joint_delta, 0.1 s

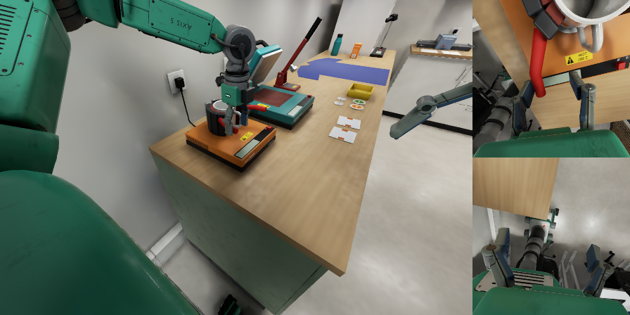R joints 162 4 41 100 -16 -69 44, 400 -70 286, 0 0 -100, 0 -100 0, 116. L joints 138 43 39 105 120 71 -53, 490 333 136, 0 0 -100, 100 -6 0, 61. Torso joints 287. Camera 111 54 419, 60 45 -66, 60 -80 0

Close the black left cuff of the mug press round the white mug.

R501500500501500500501500 L552516511517523547496516
